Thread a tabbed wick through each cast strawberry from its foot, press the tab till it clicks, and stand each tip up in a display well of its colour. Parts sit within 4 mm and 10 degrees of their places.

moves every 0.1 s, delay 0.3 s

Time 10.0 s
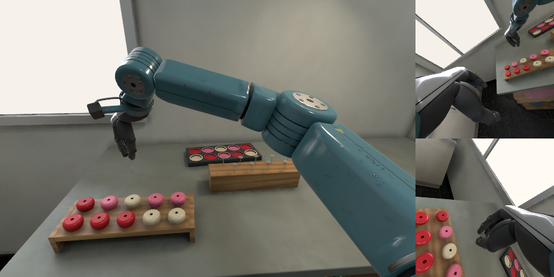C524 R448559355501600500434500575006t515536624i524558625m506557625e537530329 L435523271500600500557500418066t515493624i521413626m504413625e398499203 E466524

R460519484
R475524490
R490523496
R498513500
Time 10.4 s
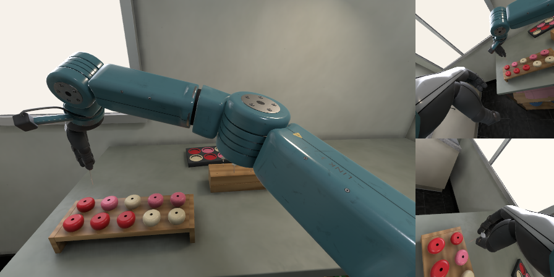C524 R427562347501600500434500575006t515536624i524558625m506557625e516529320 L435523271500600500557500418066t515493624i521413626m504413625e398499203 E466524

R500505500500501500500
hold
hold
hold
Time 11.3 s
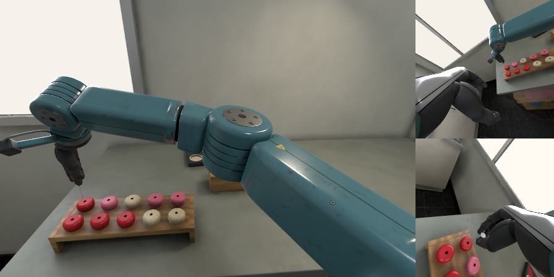C524 R422570345500600500435500576006t515536624i524558625m506557625e510533318 L435523271500600500557500418066t515493624i521413626m504413625e398499203 E466524

R500517499
R500519498
R500520498
R500519498e502507503
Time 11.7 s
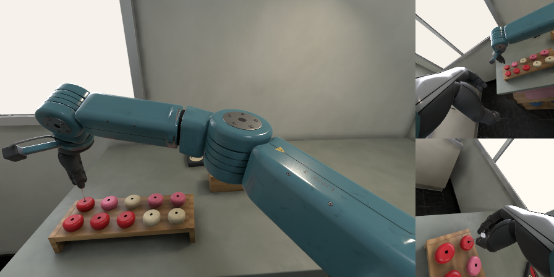C524 R422574345500600500435500576006t515536624i524558625m506557625e510535318 L435523271500600500557500418066t515493624i521413626m504413625e398499203 E466524

R500515499e502504502
R500508500
R500502500
hold
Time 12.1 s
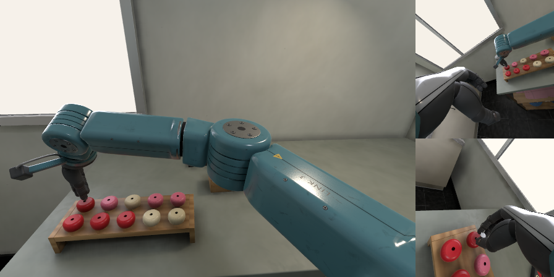C524 R422582344500600500435500576006t515536624i524558625m506557625e511539320 L435523271500600500557500418066t515493624i521413626m504413625e398499203 E466524

hold
R499499500t500497500i500504500m500504500
Rt500491500i500509500m500510500
R498498501t500486500i500514500m500515500
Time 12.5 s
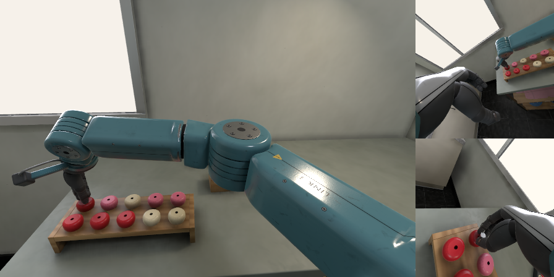C524 R422584344500600500435500576006t515536624i524558625m506557625e511539320 L435523271500600500557500418066t515493624i521413626m504413625e398499203 E466524

R496497505t500484500i500516500m500516500
R492498509i500511500
R489500512
R490501512
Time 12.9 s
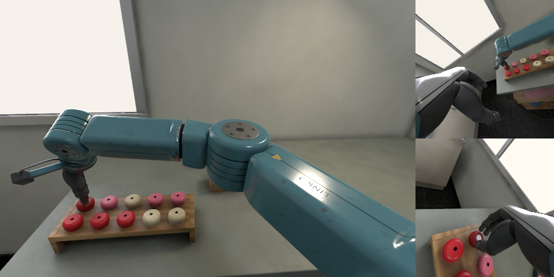C524 R422583345500600500435500576028t515526624i524568625m506569625e511539319 L435523271500600500557500418066t515493624i521413626m504413625e398499203 E466524

R492501509
R495504505500500501500
R498509502
R500515501
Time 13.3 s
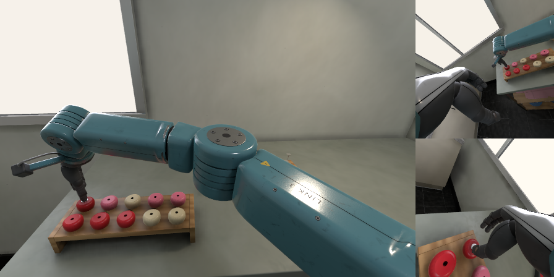C524 R418583349501600500435500576044t515517624i524577625m506577625e505540315 L435523271500600500557500418066t515493624i521413626m504413625e398499203 E466524

R501522500
R500523501t500500501
R500523502
hold
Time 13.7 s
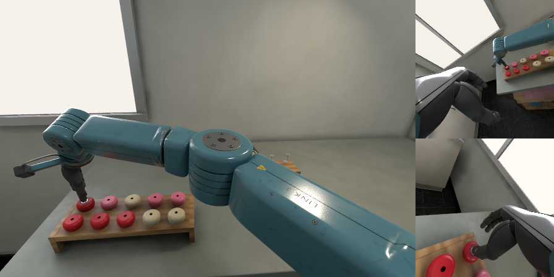C524 R416585351499600500435500576045t515517623i524577625m506577625e503542315 L435523271500600500557500418066t515493624i521413626m504413625e398499204 E466524

Rt501498502
R500520502
R500510502t501497502
R500496503
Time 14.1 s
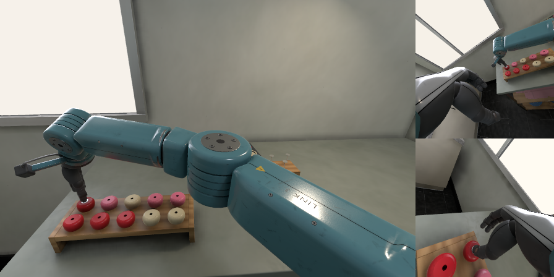C524 R416585350500600498435501576043t514518623i524577625m506577625e503542315 L435523271500600500557500418066t515493624i521413626m504413625e398499204 E466524

R501479503t501495502
R505463503502499501500e505479500
R516459506502498501500t500500499e516476508
R529465512501497500500t500502499
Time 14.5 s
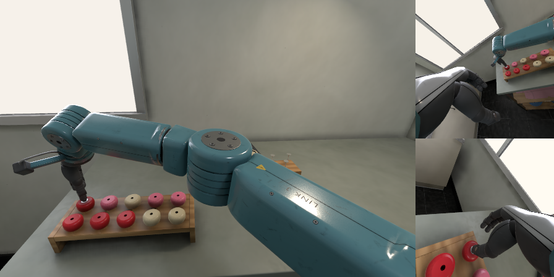C524 R417583350501600498435502576045t515517625i524577625m506577625e503541313 L435523271501600500557500418066t515493624i521413626m504413625e398498203 E466524

R540478517500496500500
R546489519500496500500
R548496519499495500500
R548499519499495500500e549503518
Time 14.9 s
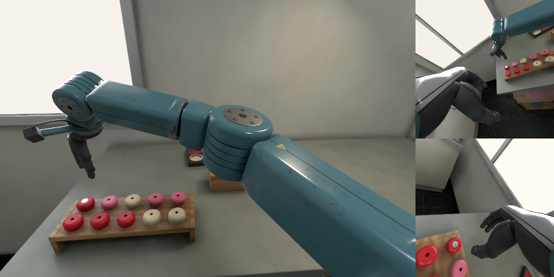C524 R426567354500600500432500574045t516516625i524577625m506577625e510533317 L435523271500600500557500418066t515493624i521413626m504413625e398499203 E466524

R549500520500494500500e549502514
R549500520500494500500
R549500520499494499500
R549500520499493499500
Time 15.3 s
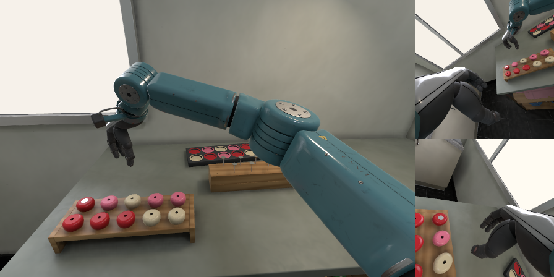C524 R447566363500600500427499569045t516516625i524577625m506577625e531533328 L435523271500600500557500418066t515493624i521413626m504413625e398499203 E466524

R549500520500493500500
R549500520500494500500
R548499519499494499500
R548500519499494499500e530502496
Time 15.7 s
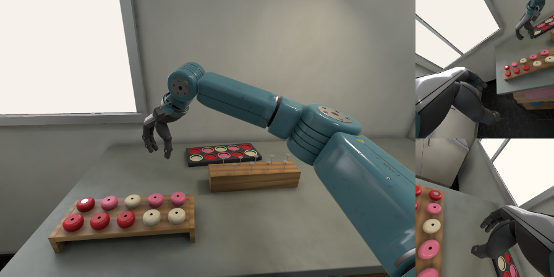C524 R468565372500600500421500561045t516516625i524577625m506577625e550536332 L435523271500600500557500418066t515493624i521413626m504413625e398499203 E466524

R549500520500495500500
R549500520500496500500
R547503519500496500500
R542506517500497500500
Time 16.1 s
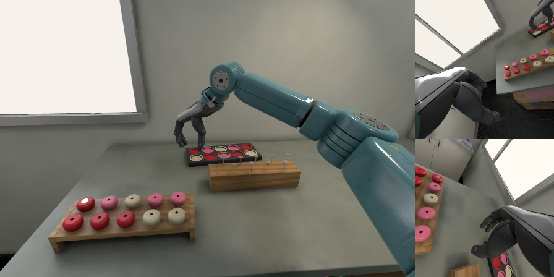C524 R489565380500600500415500553045t516516625i524577625m506577625e565539331 L435523271501600500557500418066t515493624i521413626m504413625e398499203 E466524

R531510513500498499500
R519513508
R508509504
R502503501500500500500
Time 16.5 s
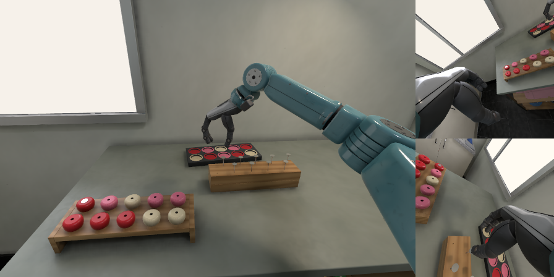C524 R508566388499600500413499549045t516516625i524577625m506577625e575541329 L435523271500600500557500418066t515493624i521413626m504413625e398499203 E466524

hold
hold
R499509500t499503499i500498500m500497500
R499518499t499509499i500492500m500492500
R500524500t500512500i500488500m500488500e506506498
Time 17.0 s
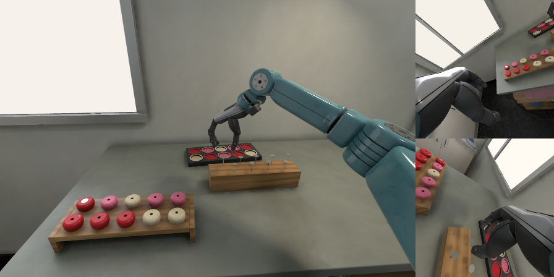C524 R512569390500600500412500548045t516516625i524577625m506577625e577543328 L435523271500600500557500418066t515493624i521413626m504413625e398499203 E466524

R500526500t500511500i500488500m500488500
R500522500t500510500i500488500m500488500
R500517500t500500499i500499500m500499500
R500510500t500502499i500499499m500499499
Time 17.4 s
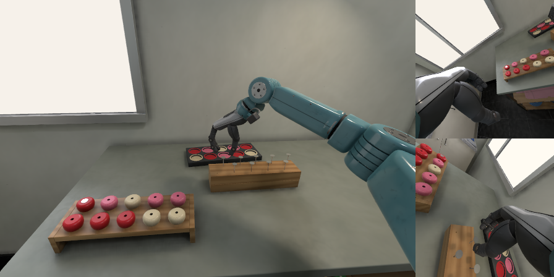C524 R511576390500600500413500548031t515524624i524570625m506570625e579545328 L435523271500600500557500418066t515493624i521413626m504413625e398499203 E466524

R500506500t500502500i500497500m500497500
R500502500t500502501i500496500
Rt500503500i500496500
Rt500504500i500498500
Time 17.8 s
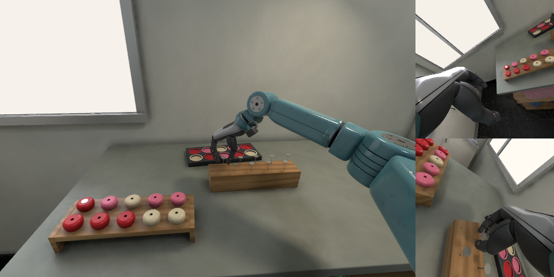C524 R511584390500600500412500548017t515530624i524562625m506563625e580548328 L435523271500600500557500418066t515493624i521413626m504413625e398499203 E466524

Rt500502499m500499499
Rt500501500m501500500
Rm500499500
R500499500t500501500i500499500m500499500
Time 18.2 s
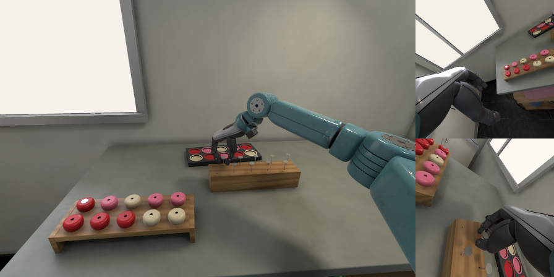C524 R511584390500600500412500548009t515533624i524558625m506558625e580548328 L435523271500600500557500418066t515493624i521413626m504413625e398499203 E466524

R500493500t500499500m500499500
R500486500t500502500
R500477500t500501500i500501500m500501500
R500470500i500499500m500499500
R500466500t500501500
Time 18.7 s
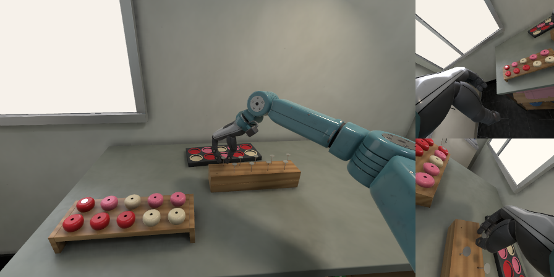C524 R511582390500600500412500548007t515534624i524557625m506557625e580547328 L435523271500600500557500418066t515493624i521413626m504413625e398499203 E466524

R498465499
R489467493t500501500
R479473486e491485501
R468484479i500501500m500501500
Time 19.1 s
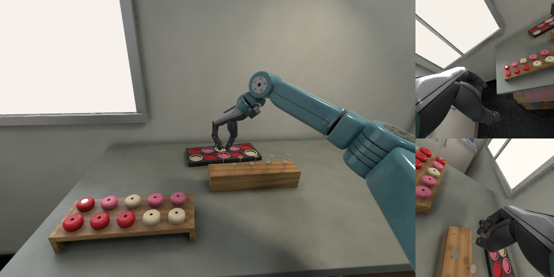C524 R511569390500600500412500548005t515536624i524556625m506556625e578543328 L435523271500600500557500418066t515493624i521413626m504413625e398499203 E466524

R460494474
R456500471
R456500471
R456500472t500499500
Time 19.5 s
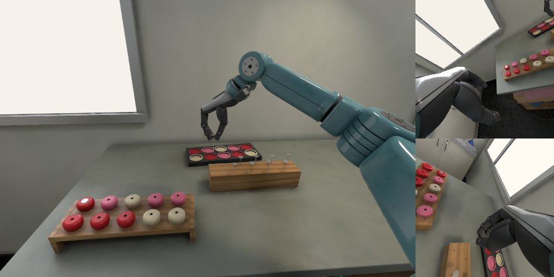C524 R501559383500600500412500548005t515536624i524556625m506556625e573537329 L435523271500600500557500418066t515493624i521413626m504413625e398499203 E466524

R456500472e477493503
R457501471e476492502
R457500471t500501500e472494502
R456500472i500499500e469495501
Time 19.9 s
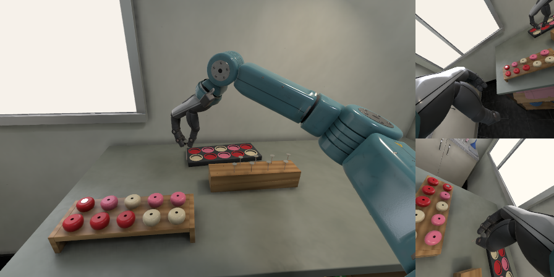C524 R482559370500600500412500548006t515536624i524557625m506557625e565537331 L435523271500600500557500418066t515493624i521413626m504413625e398499203 E466524

R456500472t500502500e468494499
R457500471e467492497
R457500471
R457500472t500499500
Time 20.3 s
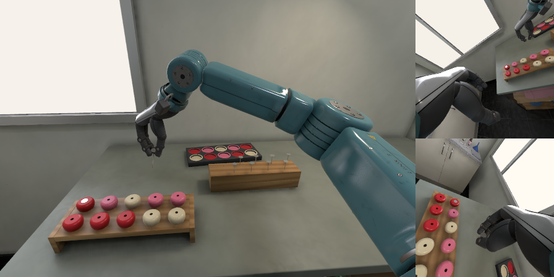C524 R463559357500600500412500548005t516536624i524557625m506557625e553534331 L435523271500600500557500418066t515493624i521413626m504413625e398499203 E466524

R457500472i500501500
R457500471
R457502472
R461510475e466499486
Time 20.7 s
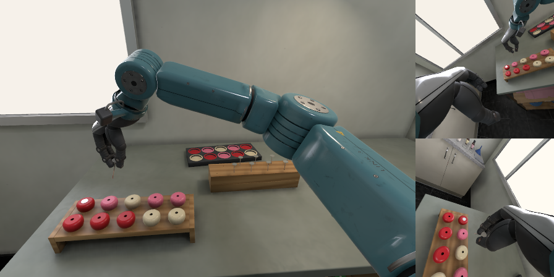C524 R444560345500600500412501548004t516537624i524556625m506557625e537531329 L435523271500600500557500418066t515493624i521413626m504413625e398499203 E466524

R469520480
R482523488
R492521495
R498513498
